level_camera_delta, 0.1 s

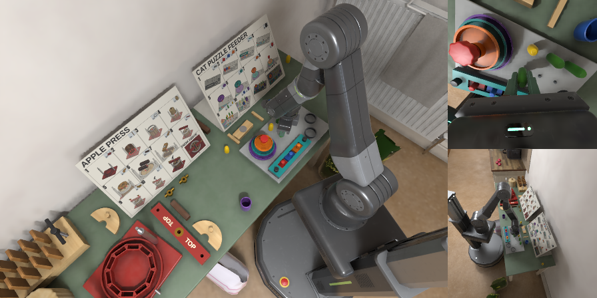R 205 1004 589, 0 100 0, 27 0 96, 19. Base. Camera 1068, -3 89 45, 100 3 0

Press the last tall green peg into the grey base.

R500504499500500500481
